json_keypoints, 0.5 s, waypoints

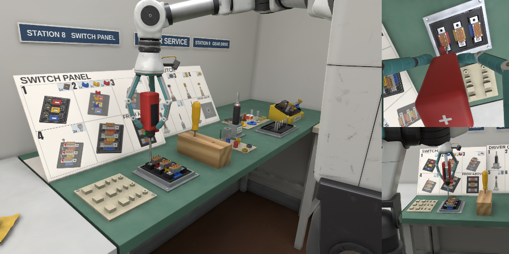R 525 -197 156, 1 0 -100, -57 82 -1, 42, tips 0 -29 199, 24 12 198, -23 13 199. Camera 32 340 377, 52 -80 -30, -83 -55 4
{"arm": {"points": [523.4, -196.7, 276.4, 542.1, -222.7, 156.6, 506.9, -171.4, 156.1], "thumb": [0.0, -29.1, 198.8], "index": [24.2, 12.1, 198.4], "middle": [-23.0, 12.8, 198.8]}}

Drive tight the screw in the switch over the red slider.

{"arm": {"points": [522.6, -197.3, 273.3, 536.9, -217.2, 153.4, 510.3, -177.9, 153.1], "thumb": [0.0, -5.4, 192.3], "index": [-2.0, -5.7, 188.4], "middle": [2.0, -6.2, 188.8]}}
